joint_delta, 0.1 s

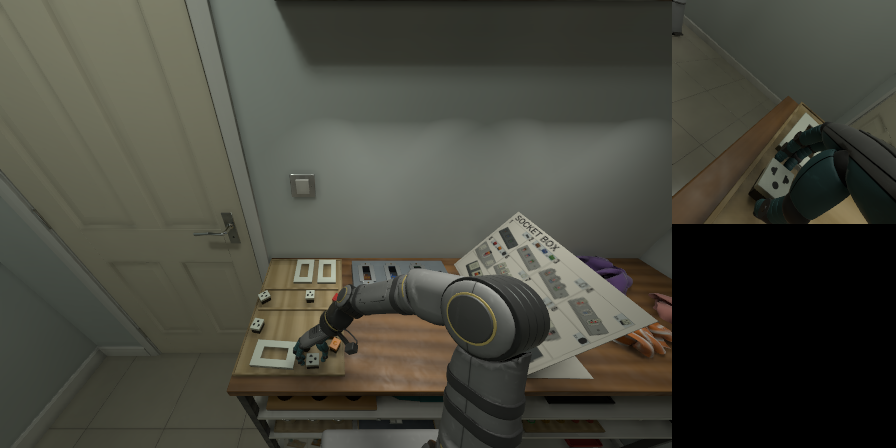R joints 24 25 48 125 32 37 -94, 320 219 37, -16 -1 -99, -3 100 -1, 41, tips 13 12 105, 20 66 106, 5 66 105. Torso joints 536. Base. Camera 28 159 677, 82 0 -57, 0 -100 0

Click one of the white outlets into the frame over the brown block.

R500500500500500500500494t500505500i500495500m500495500 B500500500
